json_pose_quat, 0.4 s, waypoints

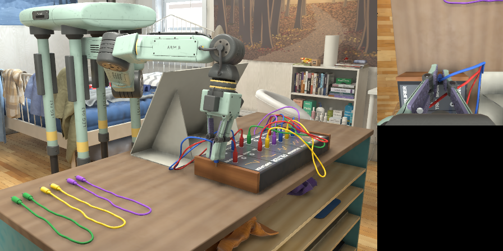R 820 -233 85, -1 -18 -98, -100 1 0, 10. Base. Camera 1339 -927 368, -64 73 -24, 76 65 0
{"arm": {"position": [0.820, -0.233, 0.085], "rotation": [0.065, 0.701, -0.708, 0.061], "gripper": 0.010}, "base": [0.000, 0.000, 0.000]}

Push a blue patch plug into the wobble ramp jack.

{"arm": {"position": [0.820, -0.232, 0.144], "rotation": [0.038, 0.702, -0.709, 0.055], "gripper": 0.002}, "base": [0.000, 0.000, 0.001]}
